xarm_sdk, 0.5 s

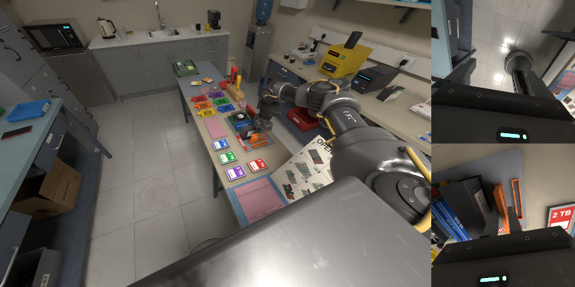R 572 -502 69, 0 0 -100, -100 3 0, 20. L 478 416 438, 0 0 -100, 0 -100 0, 110. Base. Camera 121 -30 697, 59 -25 -77, -39 -92 0
right.set_servo_cartesian([572.2, -502.4, 69.4, -180.0, -0.1, -91.6])
right.set_gripper_position(157)
left.set_servo_cartesian([478.2, 416.3, 437.5, 180.0, 0.0, 0.0])
left.set_gripper_position(850)
base.move(0.0, 0.0, 0.0)

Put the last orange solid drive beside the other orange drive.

right.set_servo_cartesian([571.4, -515.7, 118.3, -179.9, -0.1, -89.1])
left.set_servo_cartesian([478.3, 416.2, 437.5, 180.0, 0.0, 0.0])
